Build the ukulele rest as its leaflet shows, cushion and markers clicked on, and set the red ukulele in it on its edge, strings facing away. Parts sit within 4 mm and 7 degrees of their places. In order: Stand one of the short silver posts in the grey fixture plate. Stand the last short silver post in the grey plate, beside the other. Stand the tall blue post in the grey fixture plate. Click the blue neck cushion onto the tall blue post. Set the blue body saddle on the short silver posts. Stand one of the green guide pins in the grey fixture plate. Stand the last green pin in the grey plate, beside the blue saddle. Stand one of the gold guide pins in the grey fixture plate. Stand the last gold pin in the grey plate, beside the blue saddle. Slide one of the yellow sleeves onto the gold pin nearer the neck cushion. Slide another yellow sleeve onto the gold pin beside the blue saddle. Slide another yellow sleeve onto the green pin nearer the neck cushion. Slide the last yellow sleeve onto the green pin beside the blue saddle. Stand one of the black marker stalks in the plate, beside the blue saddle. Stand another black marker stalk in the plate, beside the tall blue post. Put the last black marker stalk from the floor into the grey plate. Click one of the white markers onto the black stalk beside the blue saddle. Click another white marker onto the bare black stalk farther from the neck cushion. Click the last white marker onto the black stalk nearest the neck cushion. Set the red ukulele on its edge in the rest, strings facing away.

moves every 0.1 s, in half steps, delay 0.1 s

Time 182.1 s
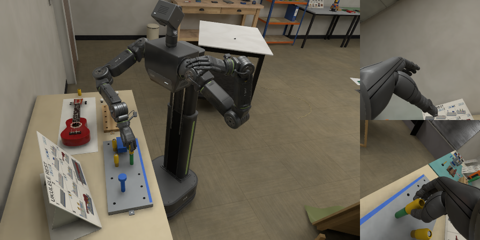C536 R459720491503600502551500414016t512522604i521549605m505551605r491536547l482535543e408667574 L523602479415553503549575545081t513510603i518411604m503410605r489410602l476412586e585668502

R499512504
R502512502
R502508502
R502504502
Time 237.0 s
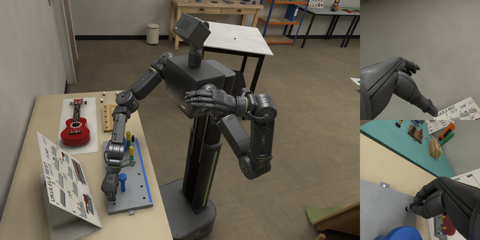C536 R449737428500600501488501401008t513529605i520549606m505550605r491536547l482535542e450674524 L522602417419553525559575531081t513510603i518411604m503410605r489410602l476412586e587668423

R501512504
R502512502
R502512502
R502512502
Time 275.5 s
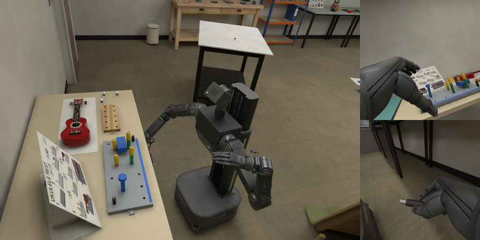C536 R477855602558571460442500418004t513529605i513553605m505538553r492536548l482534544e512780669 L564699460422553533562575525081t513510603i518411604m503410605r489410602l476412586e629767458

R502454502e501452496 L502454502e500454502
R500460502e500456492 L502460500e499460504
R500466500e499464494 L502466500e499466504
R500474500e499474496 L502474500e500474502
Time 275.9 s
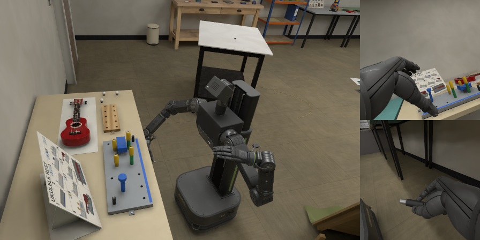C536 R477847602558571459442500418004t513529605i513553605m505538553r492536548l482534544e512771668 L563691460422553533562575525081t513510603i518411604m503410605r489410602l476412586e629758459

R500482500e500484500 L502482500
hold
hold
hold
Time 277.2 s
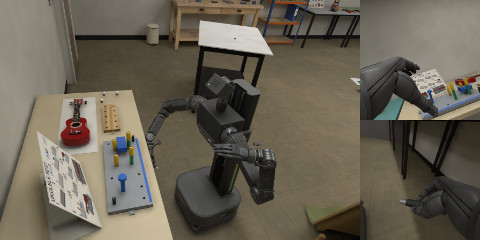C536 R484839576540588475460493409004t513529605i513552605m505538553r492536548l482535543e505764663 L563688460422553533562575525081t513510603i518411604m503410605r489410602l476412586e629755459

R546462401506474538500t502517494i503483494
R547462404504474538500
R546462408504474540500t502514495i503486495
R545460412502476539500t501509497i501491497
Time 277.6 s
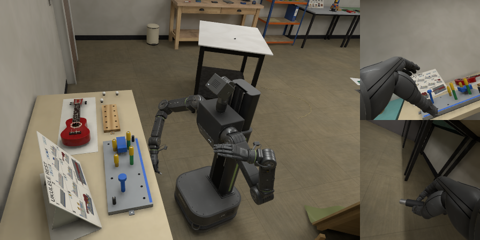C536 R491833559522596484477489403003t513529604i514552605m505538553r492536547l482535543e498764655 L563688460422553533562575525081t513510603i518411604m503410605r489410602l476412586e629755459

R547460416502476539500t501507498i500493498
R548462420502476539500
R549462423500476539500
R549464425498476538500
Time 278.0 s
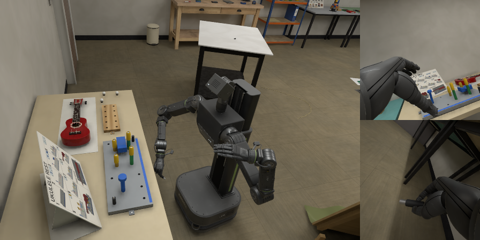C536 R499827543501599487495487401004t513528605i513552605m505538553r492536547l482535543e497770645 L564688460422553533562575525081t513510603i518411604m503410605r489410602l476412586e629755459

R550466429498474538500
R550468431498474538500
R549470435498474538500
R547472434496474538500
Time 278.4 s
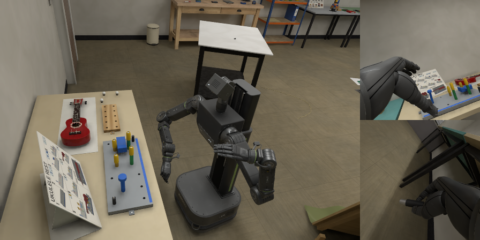C536 R507821530480597485513488402004t513528605i513552605m505538553r492536547l482535543e497775633 L564688460422553533562575525081t513510603i518411604m503410605r489410602l476412586e629755459

R546476438496472538500
R544478440494472538500
R544480440494472538500t502509497i501492497
R541482441494474536500t502508498e504500433
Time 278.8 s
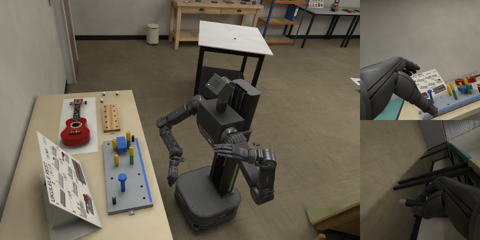C536 R514817518461589478532491406004t513528605i513552605m505538553r492536547l482535543e498778620 L564688460422553533562575525081t513510603i518411604m503410605r489410602l476412586e629755459

R536486444493476533500i501493498l500500501e505496438
R532492454494478529500i501492498
R525494460495480525500
R518496471496484520500t500508497
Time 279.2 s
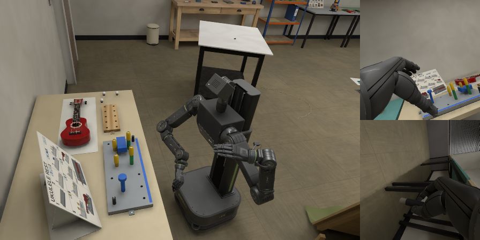C536 R521814508447579468547496412004t514529605i513553605m505538553r492536547l481535543e499778609 L564688459422553533562575525081t513510603i518411604m503410605r489410602l476412586e629755459

R512498480495490513500t500507498
R508498490496494507500
hold
hold
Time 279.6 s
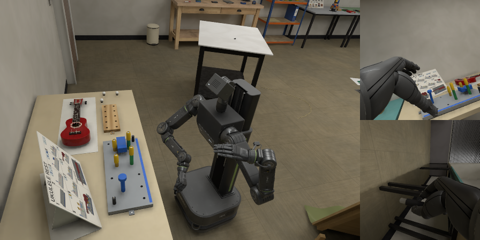C536 R523813503443573462554499416004t514528605i513552605m505538553r492536547l481535543e500778605 L564688460422553533562575525081t513510603i518411604m503410605r489410602l476412586e629755459

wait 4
R501498504
hold
hold
hold
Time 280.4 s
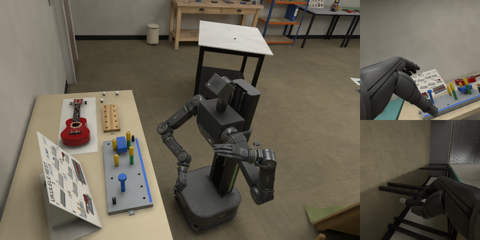C536 R523813503443572462554499416004t514528605i513552605m505538553r492536547l481535543e500778605 L564688460422553533562575525081t513510603i518411604m503410605r489410602l476412586e629755459

hold
R500494502 L502494502
R500488502e498490498 L502488502e500490500
R500478502e498480498 L502478502e500480500
R502470502e500470498 L501470504e500472500
R502462502t499508498e500462498 L501462504e500464502
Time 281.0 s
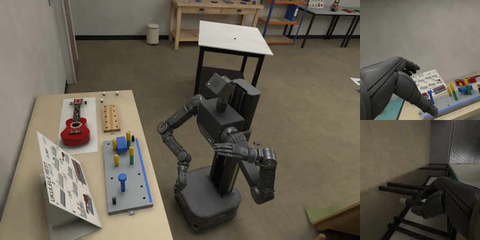C536 R523812503443572462554499416004t514528605i513552605m505538553r492536547l481535543e500776605 L564687459422553533562575525081t513510603i518411604m503410605r489410602l476412586e629753459

R502454502e500454498 L501454504e500456500
R500446500e500450498 L502446502e500448498
R500438500e498446498 L502438502e501440496
R502438502e498446498 L502438502e500442498
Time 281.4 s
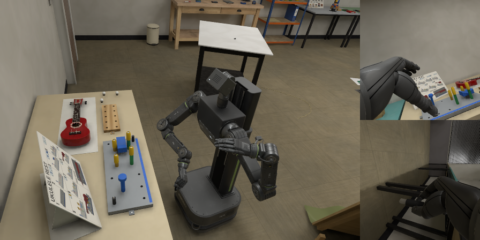C536 R523804503443572462554499416004t513528605i513552605m505538553r492536547l481535543e500769605 L564679460422553533562575525081t513510603i518411604m503410605r489410602l476412586e629745459

R502442502e498446498 L501442504e500444498
R502446502e498448498 L501446504e500448500
R500448502e500450498 L501448504e500450500
R500448502e500450498 L500448502e500450500
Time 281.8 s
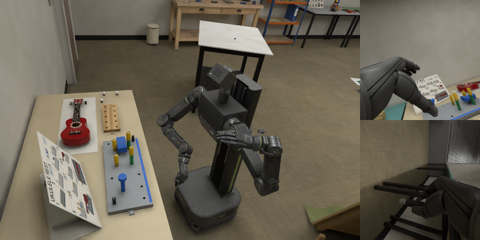C536 R523794503443572462554499416004t513528605i513552605m505538553r492536547l481535543e499759605 L564669460422553533562575525081t513510603i518411604m503410605r489410602l476412586e629735458

R500450502e500450498 L502450502e500452500
R502450502e500450498 L501448504e500450500
R502450502e500450498 L501450504e500452500
R502450502e502452498 L501450504e500452500
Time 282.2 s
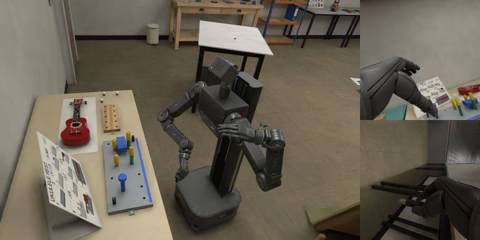C536 R523785503443572462554499416004t513528605i513552605m505538553r492536547l481535543e499751605 L564660459422553533562575525081t513510603i518411604m503410605r489410602l476412586e629726458

R500452502e502452498 L502452502e500454502
R500448502e500450498 L502448502e500450500
R500448502e500450498 L502448502e500450500
R502448502e500450498 L501448504e500450500
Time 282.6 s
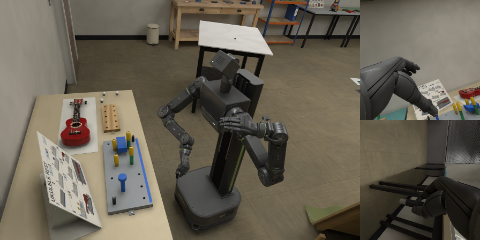C536 R523776503443572462554499416004t513528605i513552605m505538553r492536547l481535543e499742605 L564651459422553533562575525081t513510603i518411604m503410605r489410602l476412586e629718458

R502450502e500450498 L501450504e500452500
R502450502e500450498 L501450504e500452500
R502452502e500450498 L502450502e500452500
R500448502e500450498 L502448502e500450500
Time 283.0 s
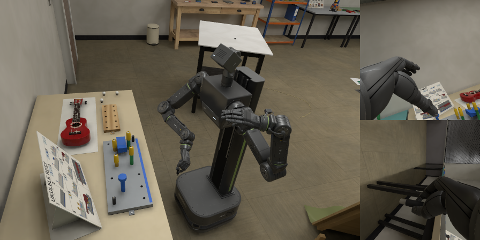C536 R523767503443572462554499416004t513528605i513552605m505538553r492536547l481535543e499733605 L564643460422553533562575525081t513510603i518411604m503410605r489410602l476412586e629709458

R500448502e500450498 L501448504e500450500
R500450502e500450498 L501450504e500452500
R502450502e500450498 L501448504e498450500
R502450502e500450498 L502450502e498452500
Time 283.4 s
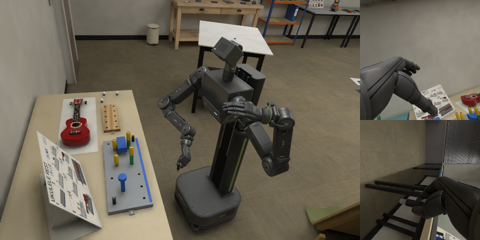C536 R523759503443572462554499416004t513528605i513552605m505538553r492536547l481535543e499724605 L564634460422553533562575525081t513510603i518411604m503410605r489410602l476412586e629700458

R502448502t501508498i501493498e500450498 L501448504e500450500
R502448502e500450498 L501450504e500452500
R502448502e500450498 L501448504e500450500
R502450502e502450498 L502450502e500452500
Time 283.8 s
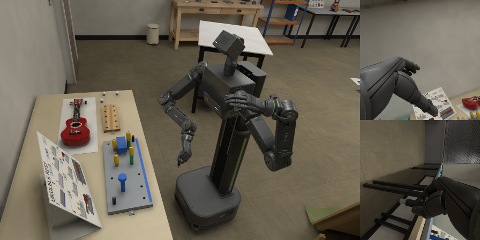C536 R523750503443572462554499416004t513528605i513552605m505538553r492536547l481535543e499715605 L564625460422553533562575525081t513510603i518411604m503410605r489410602l476412586e629691458

R500448502e500450498 L502446502e500448500
R500450502e500450498 L501450504e500452500
R502450502e500450498 L501448504e500452500
R502448502e500450498 L501448504e500452500
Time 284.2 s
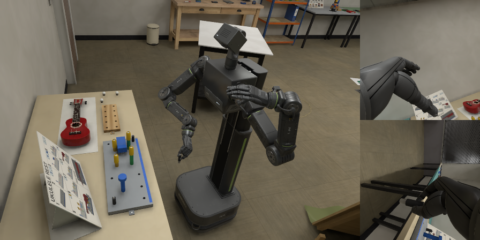C536 R523741503443572462554499416004t513528605i513552605m505538553r492536547l481535543e499707605 L564616459422553533562575525081t513510603i518411604m503410605r489410602l476412586e629682458

R502448502e500450498 L501448504e500450500
R502452502e502452498 L501452504e500454502
R502458502e504452501 L501458504e499460504
R502466502e504458501 L502466502e499466506
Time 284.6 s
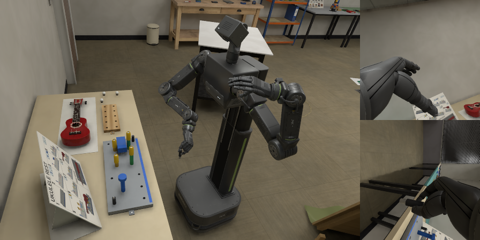C536 R523732503443572462554499416004t513528605i513552605m505538553r492536547l481535543e499698605 L564607459422553533562575525081t513510603i518411604m503410605r489410602l476412586e629674458

R502474502e502468500 L502474502e499476504
R500482502e500482498 L502482502
R500490502
hold
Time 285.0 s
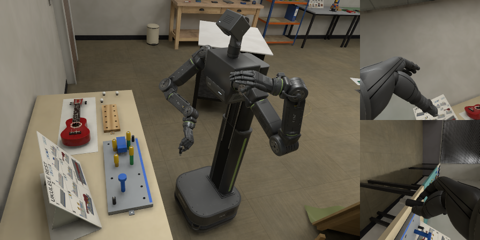C536 R523728503443572462554499416004t513528605i513552605m505538553r492536547l481535543e500692605 L564603459422553533562575525081t513510603i518411604m503410605r489410602l476412586e629669459

hold
hold
B502500500
B508501502
B517503504
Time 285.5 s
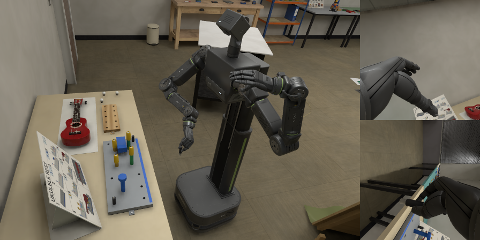C536 R523727503443572462554499416004t513528605i513552605m505538553r492536547l481535543e500692605 L564602459422553533562575525081t513510603i518411604m503410605r489410602l476412586e629669459

B528505506
B537506508
B545508510
B551509511
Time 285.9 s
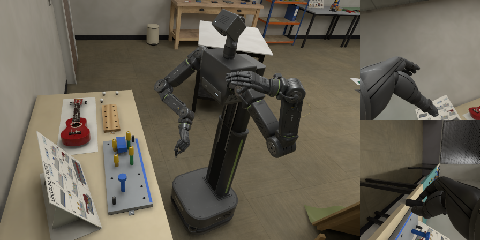C536 R516727496443572461556499417004t513528605i513552605m505538553r492536547l481535543e490692597 L557602453421553532561575526081t513510603i518411604m503410605r489410602l476412586e622669453

B556509512
B558509512
B558510512
B555510512
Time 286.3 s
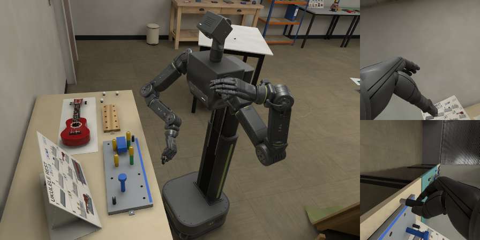C536 R499727479445572459559499419004t513528605i513552605m505538553r492536547l481535543e470692579 L541602437421553529560575528081t513510603i518411604m503410605r489410602l476412586e607668440

L505498505 B551509512
B546508510
B539506508
B530505506
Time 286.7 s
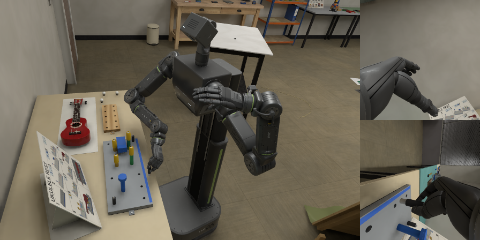C536 R484727463446572457561499421004t513528605i513552605m505538553r492536547l481535543e452692562 L528602422420553527559575530081t513510603i518411604m503410605r489410602l476412586e593669428

B520503504
hold
hold
hold
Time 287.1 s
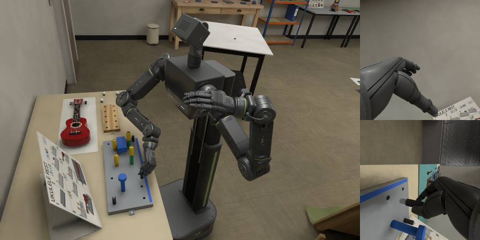C536 R477727456447573456562499422004t513528605i513552605m505538553r492536547l481535543e444692555 L521602416419553526559574531081t513510603i518411604m503410605r489410602l476412586e587669422

hold
hold
hold
hold
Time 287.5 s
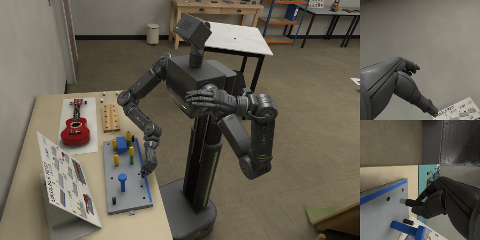C536 R478727457447572456562499422004t513528605i513552605m505538553r492536547l481535543e445692555 L523602417419553525559575531081t513510603i518411604m503410605r489410602l476412586e587669423

hold
hold
hold
hold
